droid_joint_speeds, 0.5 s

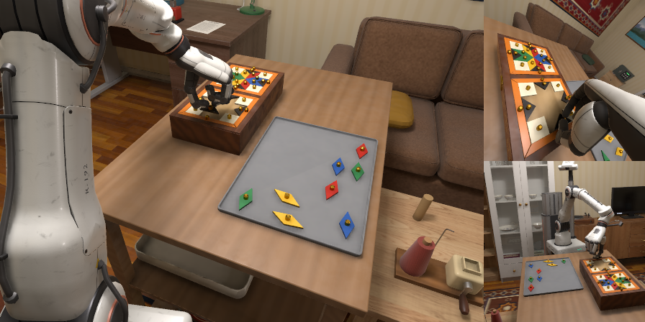R joints -7 24 88 -61 72 69, 709 -41 106, 0 0 -100, 43 -90 0, 0, tips 25 52 155, 26 79 157, 9 62 100, -14 57 89, -30 56 81. Torso joints 342. Base. Camera -87 -218 578, 77 8 -63, 13 -99 3

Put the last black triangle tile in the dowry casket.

[0.00, 0.03, 0.03, -0.01, -0.06, 0.04, 1.00, 0.000, 0.000, 0.000, 0.000, 0.000, 0.000, 0.000, 0.000, 0.000, 0.000, 0.000, 0.000, 0.000, 0.000, 0.000, 0.000, 0.000, 0.000, 0.000]
